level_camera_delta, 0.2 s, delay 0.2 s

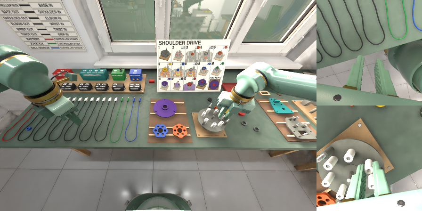R 301 410 269, 0 100 -1, 93 -1 -38, 14. L -304 336 203, 0 100 0, 85 0 -52, 20. Base. Head 0 51. Camera 494, 0 78 63, 100 0 0

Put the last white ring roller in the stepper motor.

R500506499500500500515 L500500500500500500500 B500500500
